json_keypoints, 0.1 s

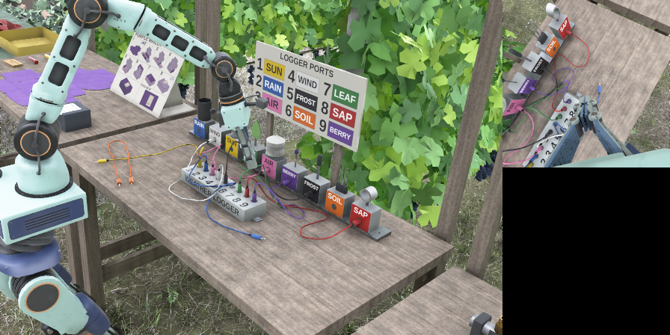R 496 -310 218, 22 -23 -95, -70 -71 1, 0. Base. Camera -453 -1362 922, 60 66 -45, 76 -65 5
{"arm": {"points": [469.6, -282.6, 331.9, 502.8, -302.6, 217.9, 488.8, -316.9, 218.1]}, "base": [0.0, 0.0, 0.000]}

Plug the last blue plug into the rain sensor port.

{"arm": {"points": [469.3, -282.9, 331.4, 502.6, -302.9, 217.4, 488.5, -317.2, 217.6]}, "base": [0.2, 0.0, 0.000]}
